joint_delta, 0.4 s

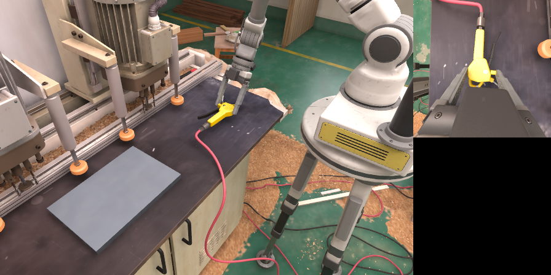R joints 2 49 -6 119 -109 -34 22, 427 59 51, 5 45 -89, 100 -10 1, 65. Torso joints 403. Camera -55 821 689, 45 -60 -66, -80 -60 0

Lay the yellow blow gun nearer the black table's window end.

R579501461525470465417484
